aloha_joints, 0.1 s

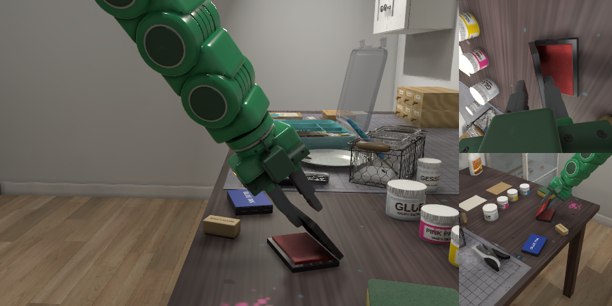R joints -3 14 18 26 -9 1 50, 772 -38 820, 53 20 -82, -77 -28 -57, 26. Camera 718 -626 1036, -8 97 -22, 100 9 0
[-0.054, 0.244, 0.318, 0.450, -0.163, 0.026, 0.874, 0.28]

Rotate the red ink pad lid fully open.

[-0.055, 0.244, 0.318, 0.450, -0.163, 0.025, 0.873, 0.07]
